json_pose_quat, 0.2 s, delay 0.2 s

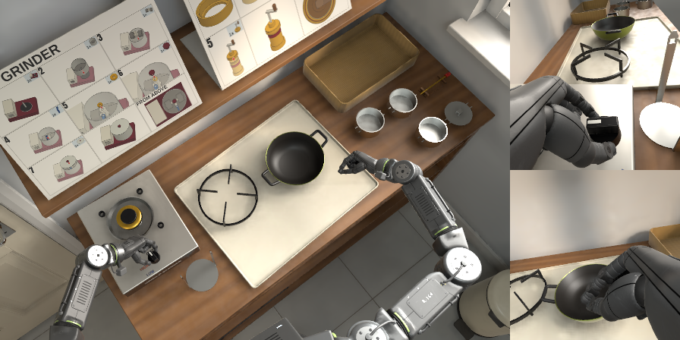R 565 -357 220, 0 77 -64, 100 0 0, 0, tips 8 38 103, 18 38 103, 5 37 58, -8 35 51, -18 34 47. L 499 260 126, -34 -37 -87, -74 67 0, 18, tips 13 -18 104, 12 -59 105, 5 -38 53, -9 -36 47, -18 -35 43. Base. Camera 76 48 1629, 37 -10 -92, -28 -96 -1
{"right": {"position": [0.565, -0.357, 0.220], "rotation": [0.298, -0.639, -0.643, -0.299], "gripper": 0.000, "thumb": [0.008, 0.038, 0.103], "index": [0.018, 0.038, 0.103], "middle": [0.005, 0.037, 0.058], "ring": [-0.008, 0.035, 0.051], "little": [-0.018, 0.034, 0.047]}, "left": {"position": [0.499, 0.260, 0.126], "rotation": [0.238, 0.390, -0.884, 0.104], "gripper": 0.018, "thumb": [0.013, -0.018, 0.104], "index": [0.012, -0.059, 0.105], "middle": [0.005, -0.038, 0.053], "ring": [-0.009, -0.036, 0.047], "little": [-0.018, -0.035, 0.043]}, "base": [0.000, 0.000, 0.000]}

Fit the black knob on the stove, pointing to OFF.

{"right": {"rotation": [0.298, -0.639, -0.643, -0.300], "thumb": [0.010, 0.037, 0.104], "index": [0.017, 0.037, 0.104]}, "left": {"position": [0.499, 0.260, 0.109], "rotation": [0.245, 0.332, -0.906, 0.089], "gripper": 0.004, "thumb": [0.013, -0.026, 0.102], "index": [0.014, -0.051, 0.103], "middle": [0.005, -0.038, 0.052], "ring": [-0.009, -0.035, 0.047]}}
